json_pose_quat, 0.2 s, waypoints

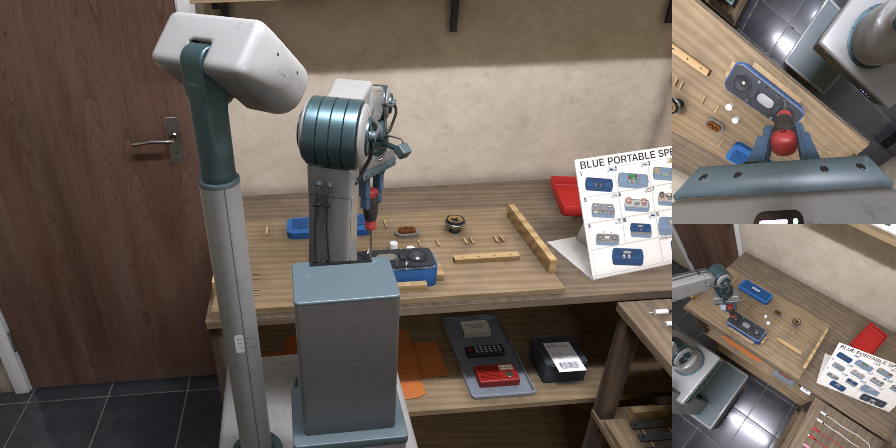R 355 -114 257, 2 0 -100, -67 74 -1, 31. Base. Camera -734 58 820, 87 -7 -49, -10 -99 -2
{"arm": {"position": [0.355, -0.114, 0.257], "rotation": [0.009, -0.357, 0.934, -0.003], "gripper": 0.031}, "base": [0.000, 0.000, 0.000]}

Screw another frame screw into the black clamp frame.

{"arm": {"position": [0.356, -0.114, 0.255], "rotation": [0.008, -0.104, 0.995, -0.005], "gripper": 0.000}}
